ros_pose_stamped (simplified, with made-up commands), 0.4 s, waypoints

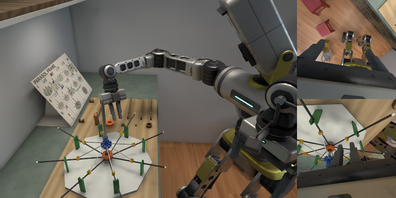R 442 -356 150, -4 40 -91, -99 -13 -1, 19. L 282 199 322, 0 0 -100, 0 -100 0, 110. Base. Camera 650 372 701, -38 -77 -52, -90 43 3
right_pose: {position: {x: 0.4419, y: -0.3563, z: 0.1499}, orientation: {x: -0.736, y: 0.645, z: 0.151, w: 0.142}}
right_gripper: {position: 0.0185}
left_pose: {position: {x: 0.2820, y: 0.1986, z: 0.3217}, orientation: {x: 1.000, y: 0.001, z: -0.001, w: 0.000}}
left_gripper: {position: 0.1100}
base: {forward: 0.0000, left: 0.0000, turn_left: 0.000}

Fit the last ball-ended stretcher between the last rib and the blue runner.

right_pose: {position: {x: 0.3091, y: -0.4145, z: 0.1442}, orientation: {x: -0.846, y: 0.511, z: 0.130, w: 0.082}}
left_pose: {position: {x: 0.2821, y: 0.1986, z: 0.3217}, orientation: {x: 1.000, y: 0.001, z: 0.000, w: 0.000}}
